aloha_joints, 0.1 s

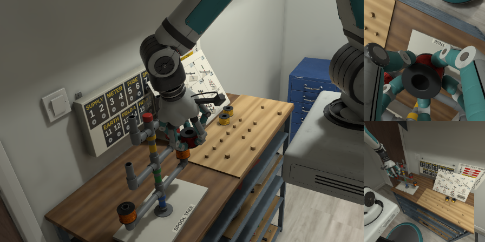R joints -37 12 121 -18 59 -9, 413 183 318, 2 -31 -95, 55 80 -25, 43, tips 0 -30 146, 27 -9 146, 17 24 146, -17 23 146, -29 -10 147. Torso joints 861. Base. Camera 12 757 767, 51 -70 -50, -84 -54 -10
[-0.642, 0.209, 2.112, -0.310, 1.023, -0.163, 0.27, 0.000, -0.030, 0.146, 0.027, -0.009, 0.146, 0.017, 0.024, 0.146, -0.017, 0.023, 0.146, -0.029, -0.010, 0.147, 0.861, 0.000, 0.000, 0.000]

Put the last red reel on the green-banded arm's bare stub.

[-0.729, 0.270, 1.985, -0.268, 1.102, -0.117, 0.18, 0.000, -0.021, 0.142, 0.012, -0.006, 0.140, 0.007, 0.011, 0.139, -0.008, 0.012, 0.140, -0.012, -0.006, 0.140, 0.861, 0.000, 0.000, 0.000]
